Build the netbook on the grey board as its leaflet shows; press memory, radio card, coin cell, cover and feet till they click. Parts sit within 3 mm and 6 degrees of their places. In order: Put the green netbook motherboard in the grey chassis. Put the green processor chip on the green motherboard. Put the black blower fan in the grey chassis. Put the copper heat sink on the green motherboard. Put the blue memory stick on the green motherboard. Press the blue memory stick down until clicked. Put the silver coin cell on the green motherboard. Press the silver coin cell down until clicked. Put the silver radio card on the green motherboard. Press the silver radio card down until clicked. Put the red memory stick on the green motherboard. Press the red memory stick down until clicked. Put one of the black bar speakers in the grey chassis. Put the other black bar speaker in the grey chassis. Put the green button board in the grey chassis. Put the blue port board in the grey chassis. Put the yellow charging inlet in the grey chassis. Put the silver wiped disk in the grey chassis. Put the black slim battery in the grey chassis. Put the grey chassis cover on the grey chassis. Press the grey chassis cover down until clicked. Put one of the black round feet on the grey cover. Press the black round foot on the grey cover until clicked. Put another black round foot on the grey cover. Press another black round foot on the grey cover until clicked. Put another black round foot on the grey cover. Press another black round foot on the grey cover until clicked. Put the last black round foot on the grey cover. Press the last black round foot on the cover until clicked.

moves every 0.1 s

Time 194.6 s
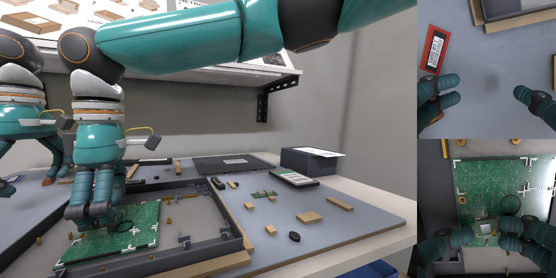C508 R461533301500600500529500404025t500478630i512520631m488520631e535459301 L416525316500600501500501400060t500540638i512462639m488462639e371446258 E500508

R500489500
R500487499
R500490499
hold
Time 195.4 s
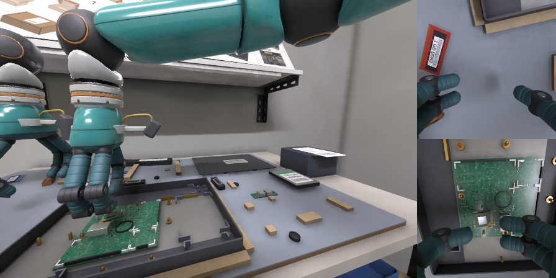C508 R461528300501600495528495404033t500474630i512524631m488524631e535457301 L416525316500600501500501400060t500540638i512462639m488462639e371446258 E500508

R504499487490501497500t500484510i500520513m500520513
R504499488491502497500t500492510i500501501m500501501
R503500492494501498500t500497500i500501498m500501498
Rt500497503i500507507m500507507
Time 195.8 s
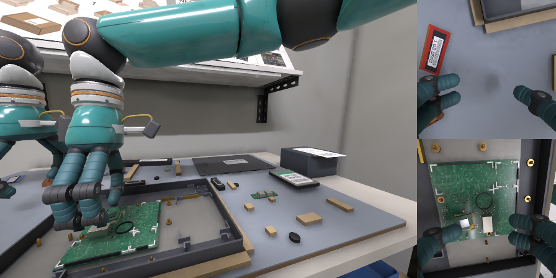C508 R463528295504599485527484405053t500463637i512533636m488533636e534458301 L416525316500600501500501400060t500540638i512462639m488462639e371446258 E500508

Rt500493507i500508509m500508509
Ri500508508m500508508
hold
hold
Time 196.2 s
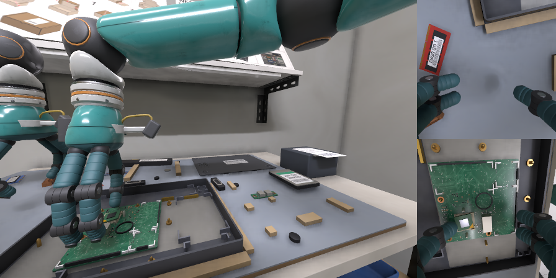C508 R463528295504599485527484405071t500456646i512544646m488544646e534458301 L416525316500600501500501400060t500540638i512462639m488462639e371446258 E500508

hold
Rt500499500
hold
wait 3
R500504500
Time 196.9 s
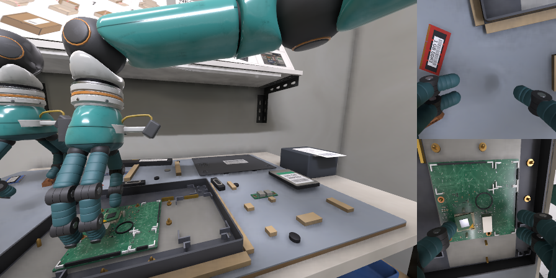C508 R463528295504599485527484405072t500455646i512544647m488544647e534458301 L416525316500600501500501400060t500540638i512462639m488462639e371446258 E500508

R500507500
R500506500
hold
R500500499
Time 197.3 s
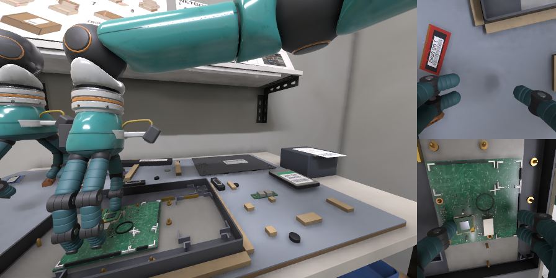C508 R463530295504599485527484405072t500455646i512544647m488544647e534459301 L416525316500600501500501400060t500540638i512462639m488462639e371446258 E500508

R501500498
R501500497
hold
R500500498
